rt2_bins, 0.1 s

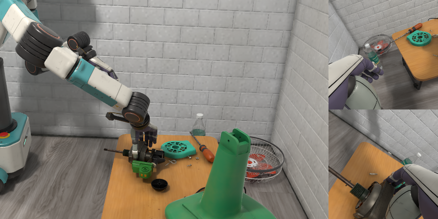R 585 -451 330, -3 -6 -100, 42 90 -7, 79, tips 14 3 123, 20 99 120, 4 96 123, -13 92 119, -28 91 104. L 483 -99 422, -7 -33 -94, -100 4 6, 88, tips 15 4 122, 21 -98 120, 4 -99 123, -13 -100 119, -28 -98 101. Camera 434 -1469 951, 20 89 -41, 98 -20 4

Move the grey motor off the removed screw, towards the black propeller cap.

0 128 128 128 128 128 128 19 128 125 127 128 130 127 128 131 128 128 132 128 128 131 127 128 128 128 128 128 128 14 128 128 128 128 128 128 128 128 128 128 128 128 128 128 128
